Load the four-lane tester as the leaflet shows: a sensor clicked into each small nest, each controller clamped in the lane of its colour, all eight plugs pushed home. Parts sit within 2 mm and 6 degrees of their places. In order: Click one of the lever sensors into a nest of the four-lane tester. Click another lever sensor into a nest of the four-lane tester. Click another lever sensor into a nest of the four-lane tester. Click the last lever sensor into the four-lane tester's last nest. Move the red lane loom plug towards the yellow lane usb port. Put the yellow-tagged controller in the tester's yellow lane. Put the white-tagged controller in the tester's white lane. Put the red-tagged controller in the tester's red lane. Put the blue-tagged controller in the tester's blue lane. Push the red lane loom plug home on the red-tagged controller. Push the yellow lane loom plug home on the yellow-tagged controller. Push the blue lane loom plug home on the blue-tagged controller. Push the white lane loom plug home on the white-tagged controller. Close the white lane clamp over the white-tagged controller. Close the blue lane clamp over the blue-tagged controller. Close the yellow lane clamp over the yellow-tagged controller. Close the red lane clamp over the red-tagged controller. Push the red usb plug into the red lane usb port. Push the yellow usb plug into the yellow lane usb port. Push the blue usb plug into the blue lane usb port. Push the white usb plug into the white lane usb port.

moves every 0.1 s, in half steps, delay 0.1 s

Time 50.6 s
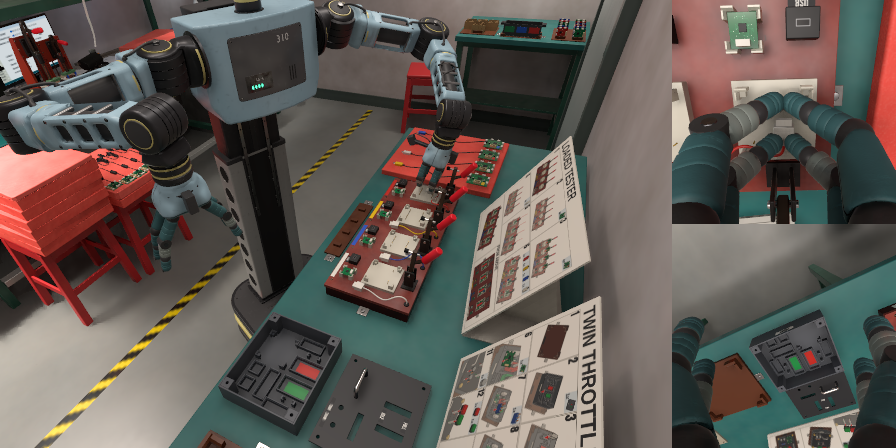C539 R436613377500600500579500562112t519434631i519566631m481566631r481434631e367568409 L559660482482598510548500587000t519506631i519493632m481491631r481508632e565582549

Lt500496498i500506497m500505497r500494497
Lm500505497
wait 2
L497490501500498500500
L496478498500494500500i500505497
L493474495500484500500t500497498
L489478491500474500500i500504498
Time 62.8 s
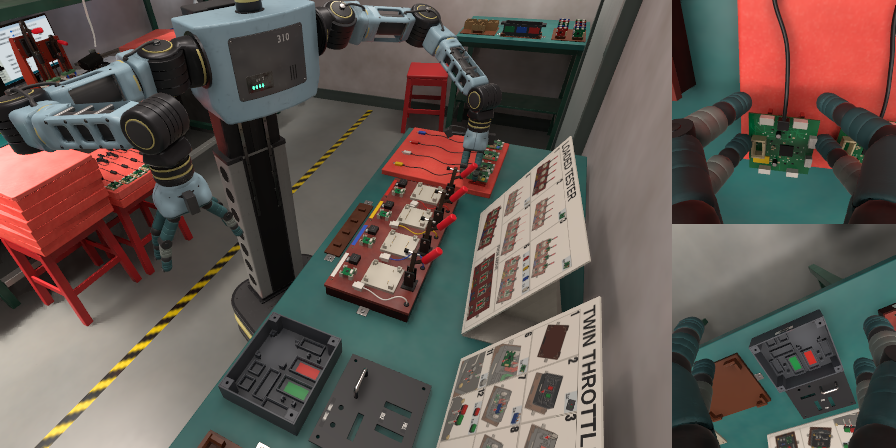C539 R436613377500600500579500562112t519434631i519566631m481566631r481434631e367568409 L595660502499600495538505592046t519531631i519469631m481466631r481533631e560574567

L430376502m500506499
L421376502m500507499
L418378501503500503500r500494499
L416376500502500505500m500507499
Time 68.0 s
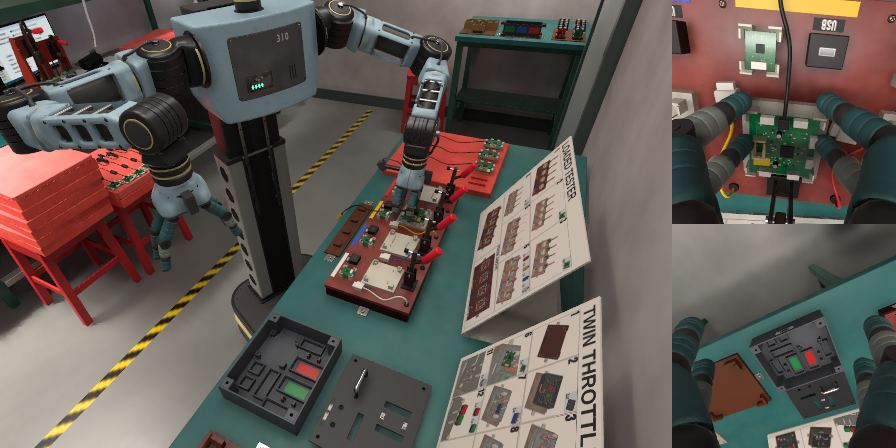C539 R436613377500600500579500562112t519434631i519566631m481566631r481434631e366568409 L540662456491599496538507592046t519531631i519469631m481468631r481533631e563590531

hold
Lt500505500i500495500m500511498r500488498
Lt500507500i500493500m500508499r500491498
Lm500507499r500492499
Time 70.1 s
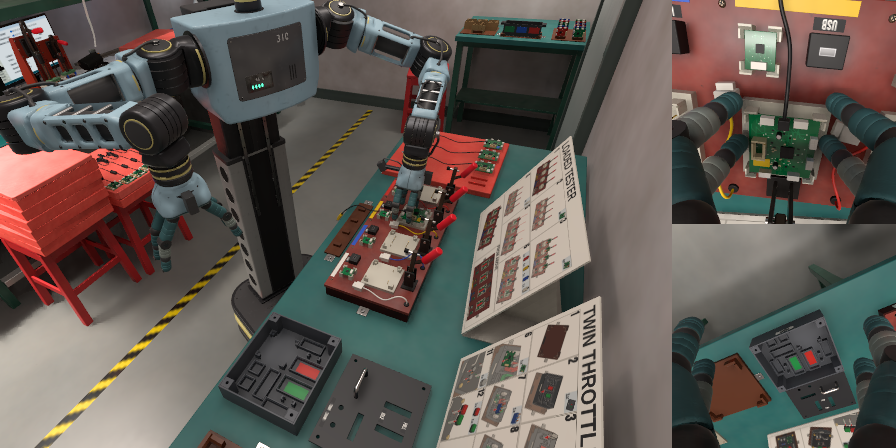C539 R436613377500600500579500562112t519434631i519566631m481566631r481434631e366568409 L540663456490599496538507592059t519538631i519462631m481463631r481537631e563590531

L501492503
L501474503
L493452506
L475430514
L467422534
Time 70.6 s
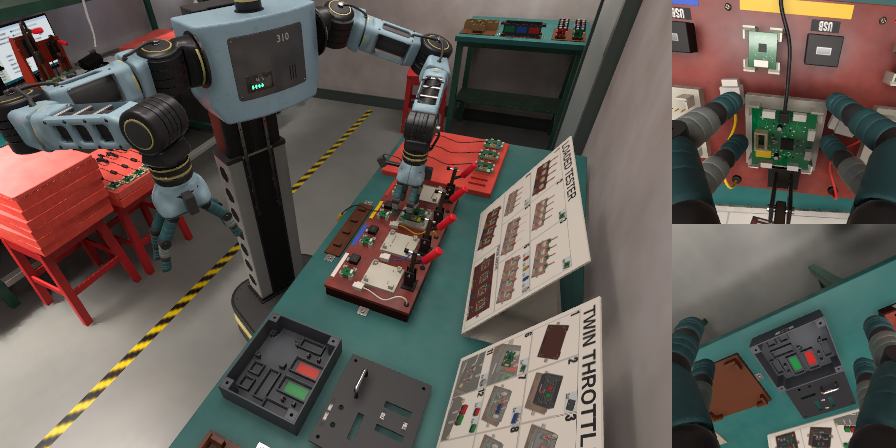C539 R436614377500600500579500562112t519434631i519566631m481566631r481434631e366568409 L540657457491599496538507592059t519538631i519462631m481463631r481537631e564588532

L476430568502500496500
L501448598504502495500
L529468620505502493500
L549484628505502493500
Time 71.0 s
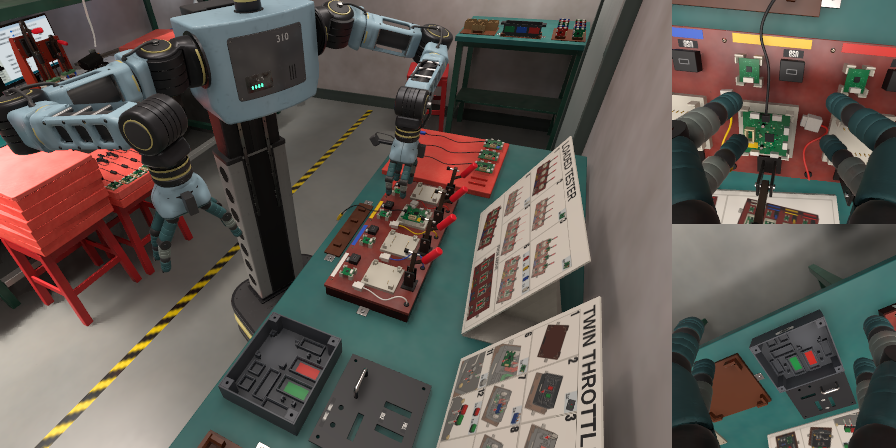C539 R436614377500600500579500562112t519434631i519566631m481566631r481434631e366568409 L538647469493600497539506592059t519538631i519462631m481463631r481537631e566582543

L560494633505502493500
L565498632505502493500
L570500630505502493500
L577502624505500493500
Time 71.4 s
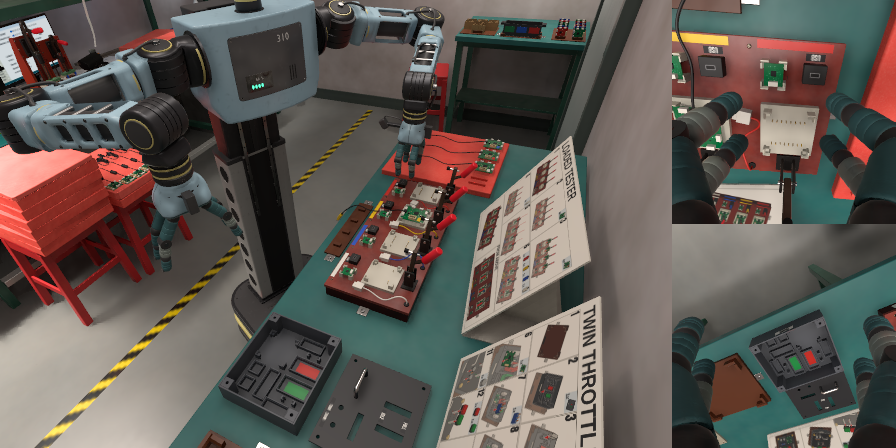C539 R436613377500600500579500562112t519434631i519566631m481566631r481434631e366568409 L548646490497600498540503592059t519538631i519462631m481463631r481537631e562575564

L593504611502500494500
L606508595
L620512577499498497500
L629514564498498499500
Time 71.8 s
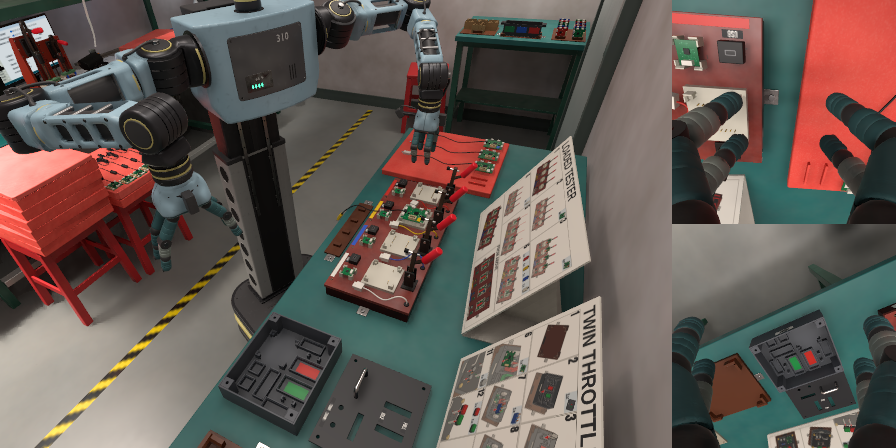C539 R436613377500600500579500562112t519434631i519566631m481566631r481434631e367568408 L562647504499600499540502592059t519538631i519462631m481463631r481538631e556569576

L635516555498496499500
L637518552
L636518549498496499500
L634520546496498500500
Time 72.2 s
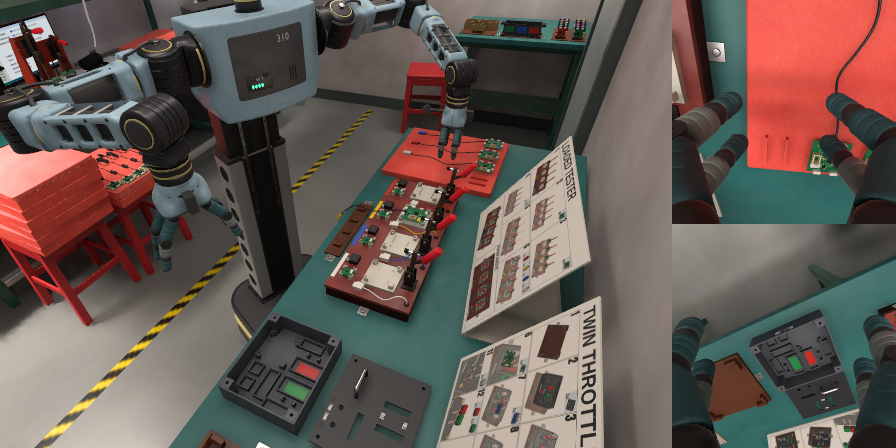C539 R436613377500600500579500562112t519434631i519566631m481566631r481434631e367568408 L583650513498600497539503592059t519538631i519462631m481463631r481538631e554566579

L627526543496498500500
L610536537
L573548523
L538548513499498497500
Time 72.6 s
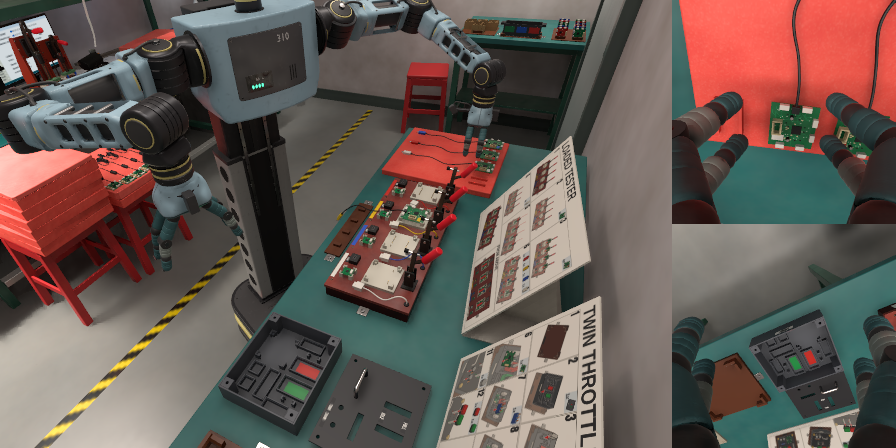C539 R436613377500600500579500562112t519434631i519566631m481566631r481434631e367568408 L603655519497600495538506592059t519538631i519462631m481463631r481538631e557569575

L513534505
hold
hold
hold
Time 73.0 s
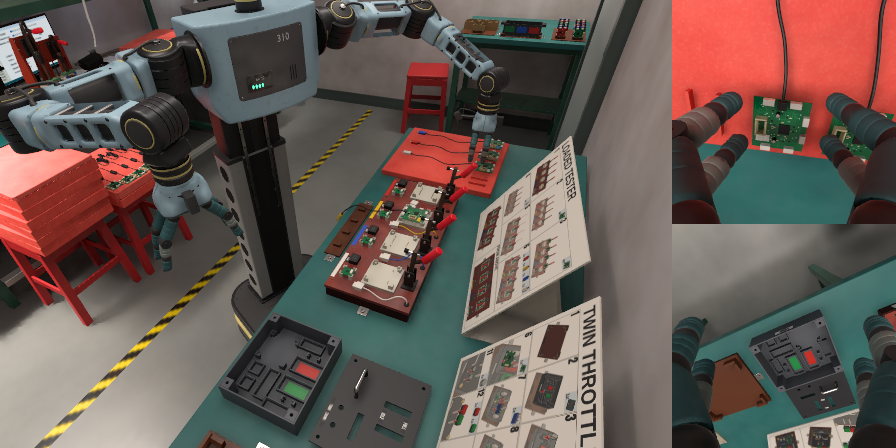C539 R436613377500600500579500562112t519434631i519566631m481566631r481434631e367568409 L606660520498600495537506593059t519538631i519462631m481463631r481538631e558572572

hold
L497518497501502498500
L497534497501504498500
L497544497
L496542498
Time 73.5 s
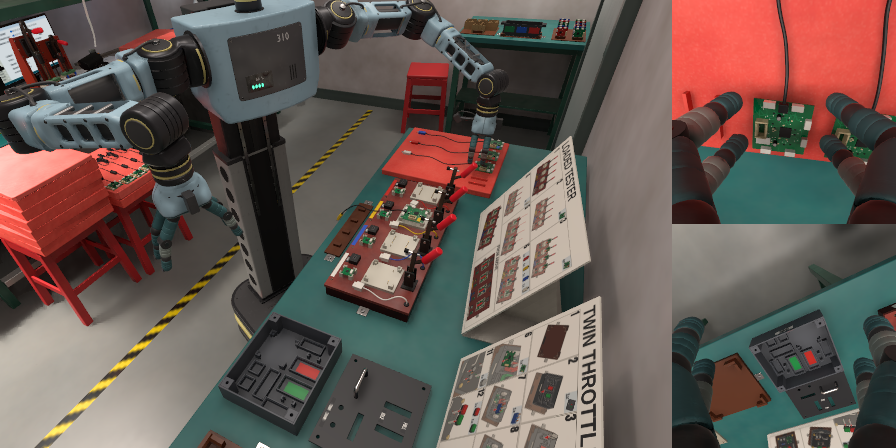C539 R436613377500600500579500562112t519434631i519566631m481566631r481434631e367568408 L606663520498600495538505592059t519538631i519462631m481463631r481538631e559573571

L498530499
hold
L497506501
hold
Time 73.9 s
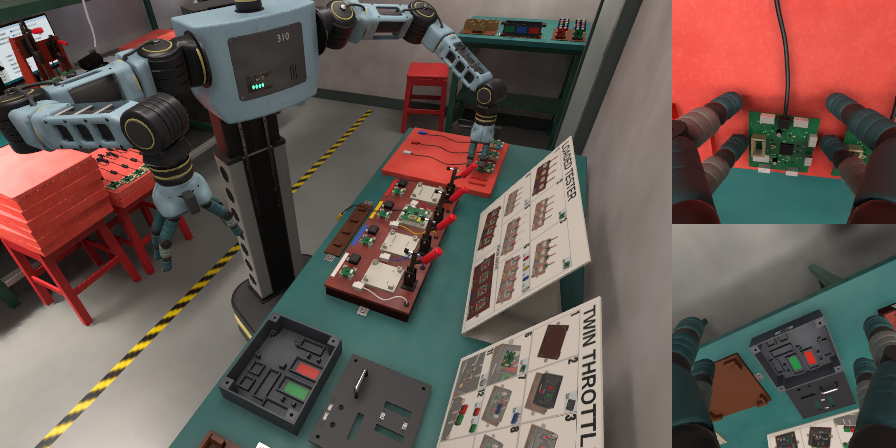C539 R436613377500600500579500562112t519434631i519566631m481566631r481434631e367568409 L606668519498600495539505592059t519538631i519462631m481463631r481538631e560575569

hold
hold
Lt500495500i500505500m500505500r500495500
hold
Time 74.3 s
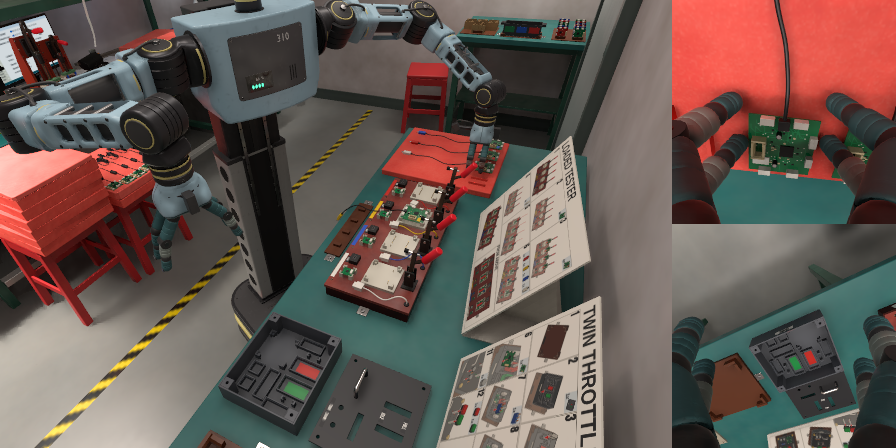C539 R436613377500600500579500562112t519434631i519566631m481566631r481434631e367568409 L606669519498600495539505592058t519537631i519463631m481463631r481537631e560575569

Lt500495500i500505500m500505500r500495500
Li500504500m500504500r500496500
Lt500492499i500513498m500514498r500486498
Lt500486496i500522494m500524494r500476494
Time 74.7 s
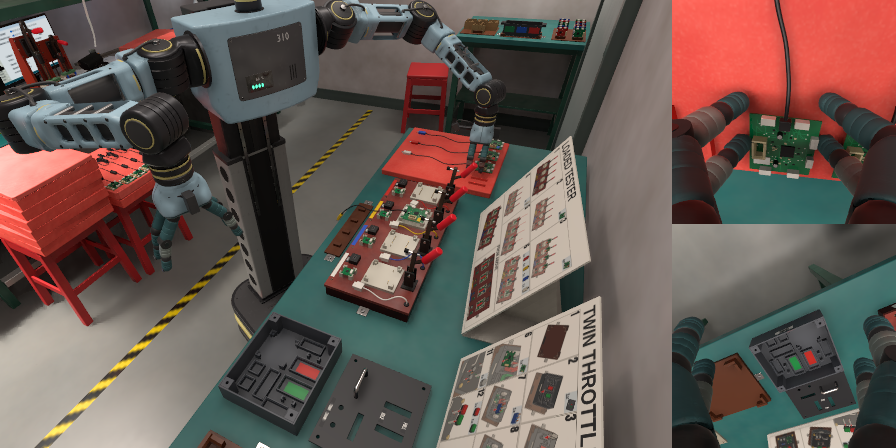C539 R436613377500600500579500562112t519434631i519566631m481566631r481434631e367568409 L606668519498600495539505592048t519532631i519468631m481466631r481534631e560575569

Lt500488497i500519495m500522495r500478495
Lt500505501i500492501m500501500r500499500
Lm500500501r500499501
Lm500501501
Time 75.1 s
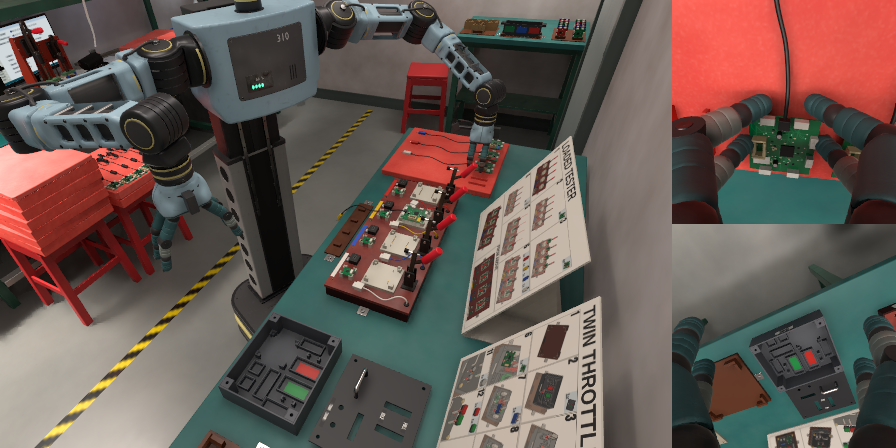C539 R436613377500600500579500562112t519434631i519566631m481566631r481434631e367568408 L606668519498600495539505592029t519525630i519480629m481467631r481534631e560575569

Lr500496500
hold
L497496501t500501500m500503500
L496476500r500495499
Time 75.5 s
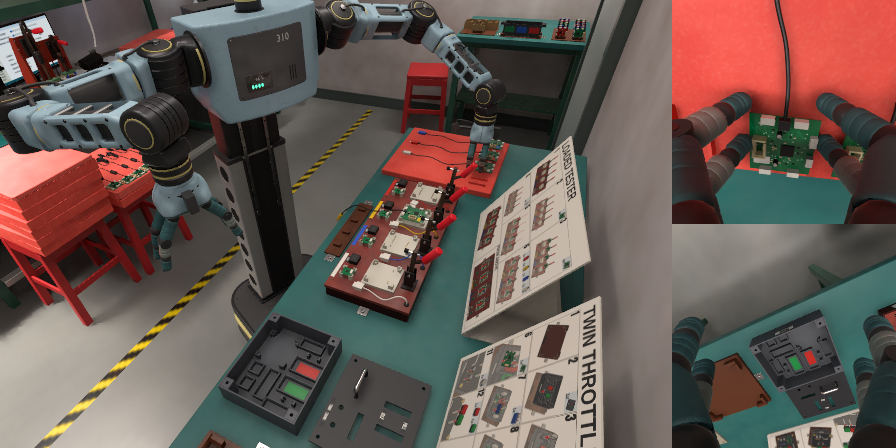C539 R436613377500600500579500562112t519434631i519566631m481566631r481434631e367568408 L606668519499600495539505592046t519531631i519469631m481467631r481534631e560575569

L491450501500498500500
L476418495m500504500r500494499
L457394489499498502500
L435384480501498503500m500505499
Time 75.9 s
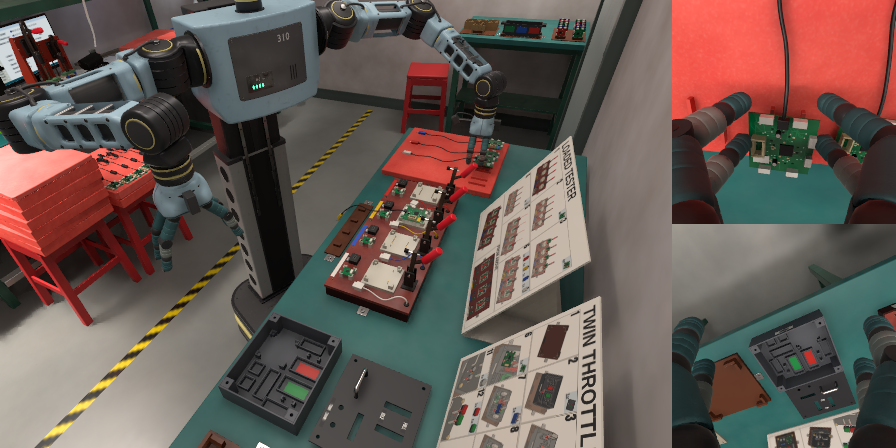C539 R436613377500600500579500562112t519434631i519566631m481566631r481434631e367568409 L603658519499600495538505592046t519532631i519469631m481466632r481533631e557571574

L418382473m500506499
L410384467r500494500
L406388466500500504500m500506499
L404388465
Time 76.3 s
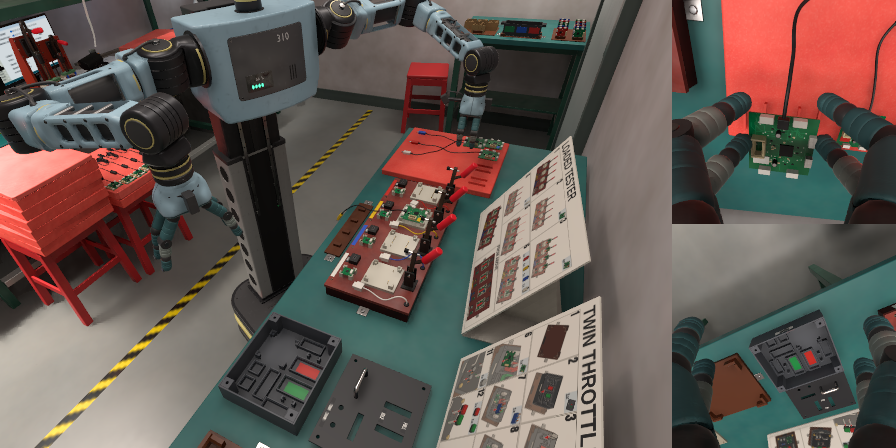C539 R436613377500600500579500562112t519434631i519566631m481566631r481434631e367568408 L590640514498600495537505593046t519532631i519469631m481467631r481533631e553564580

L404390465m500507499r500493499
L402388464502500505500
L402390464m500507499
L402392460m500508499
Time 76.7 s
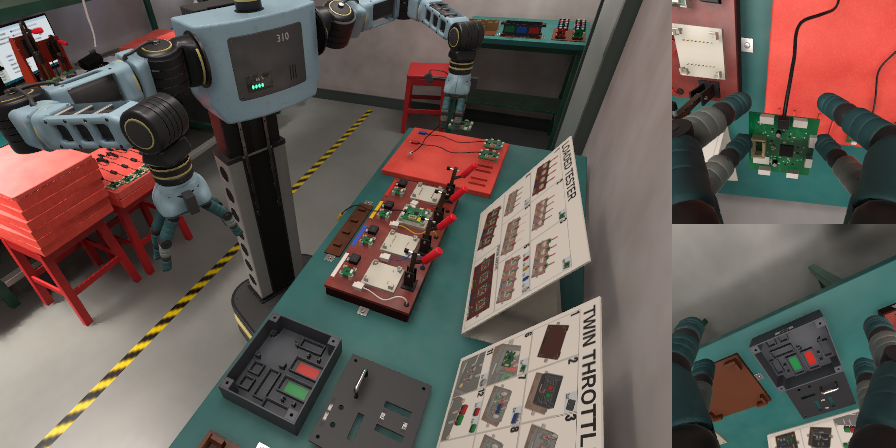C539 R436613377500600500579500562112t519434631i519566631m481566631r481434631e367568408 L577624509497600496537505593046t519532631i519469631m481467631r481533631e551562582

L400400453
L398414437502500505500r500492498
L398432422501500507500m500509498
L401456403503500508500
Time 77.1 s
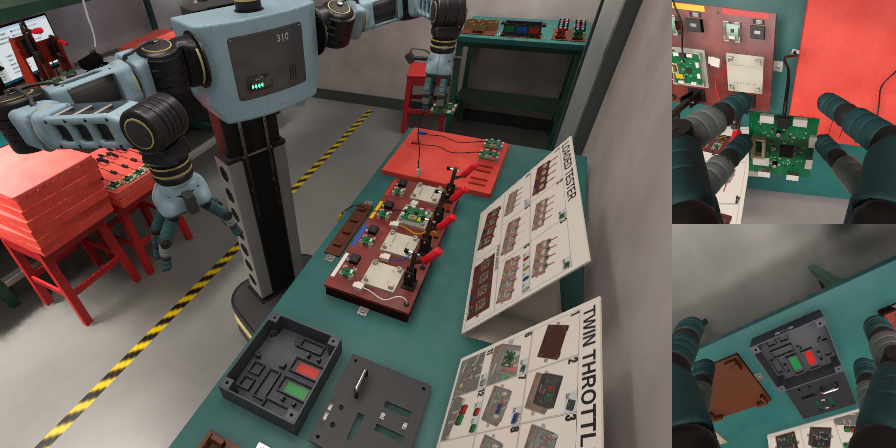C539 R436613377500600500579500562112t519434631i519566631m481566631r481434631e367568408 L559608499495600497537505593046t519532631i519469631m481467631r481533631e556565576

L404474391503502508500r500492499e568538361
L405488383503502508500e558536349
L409492380501502507500m500509499r500491499
L409494380501500507500
